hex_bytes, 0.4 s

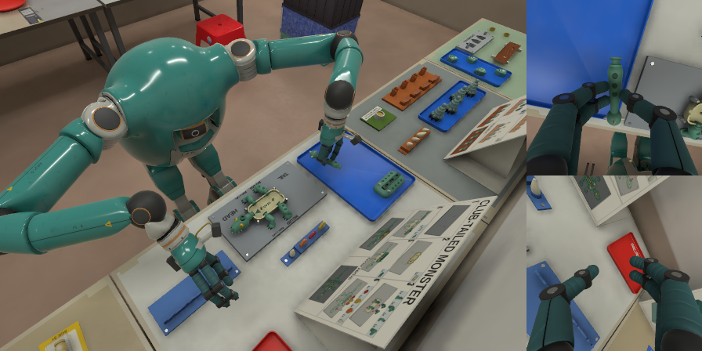R -57 644 195, 64 64 -42, 12 -63 -77, 43, tips 0 -31 146, 12 29 147, -12 30 147. L 217 696 606, 6 100 -3, -62 2 -79, 11, tips 0 15 145, 12 -15 147, -12 -12 147. Base. Camera 777, 2 79 61, 100 -3 0

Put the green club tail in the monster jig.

800800800800800800A958008008008008008008008008007689B37E37BE861E0DFFF800800800800800800800800800800800800
